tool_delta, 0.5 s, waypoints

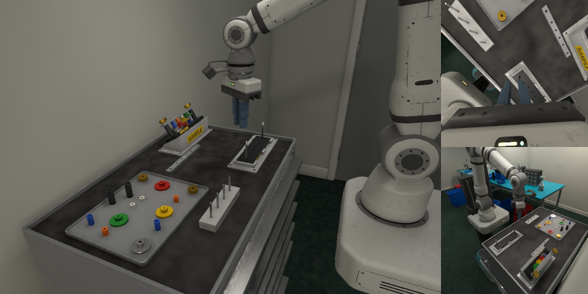R 46 304 741, 1 100 0, -54 0 84, 15. Base. Camera 457, -1 46 89, 100 2 0

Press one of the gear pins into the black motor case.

R598424558500501436500 B500500500
